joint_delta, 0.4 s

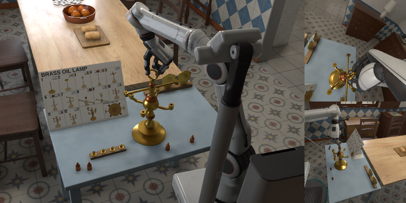R joints -28 15 77 -65 130 88, 547 181 1128, 11 22 -97, -29 -93 -24, 8, tips 20 44 177, 31 89 178, 8 57 91, -14 54 84, -30 54 77. Torso joints 462. Camera -686 578 1975, 75 -24 -62, -27 -96 5

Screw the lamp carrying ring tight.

R511537451481599595497t503502499i498498500m500500500r500501500l501500500
